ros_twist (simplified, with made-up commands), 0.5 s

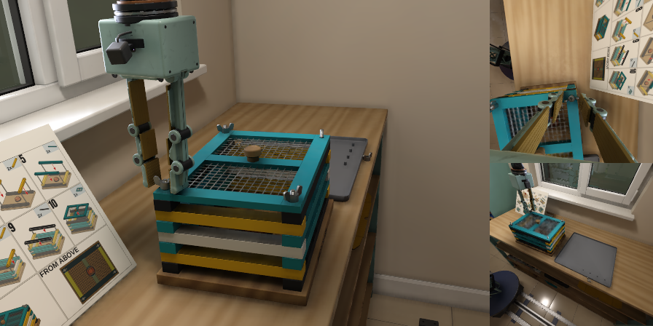R 649 79 204, 0 0 -100, 95 30 0, 44. Base. Camera 31 433 492, 71 -60 -37, -66 -75 -5

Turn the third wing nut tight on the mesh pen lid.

twist: {linear: {x: 0.000, y: 0.000, z: 0.001}, angular: {x: 0.00, y: 0.00, z: 1.55}}
gripper: {position: 0.044}
cmd_vel: {linear: {x: 0.000, y: 0.000}, angular: {z: 0.000}}
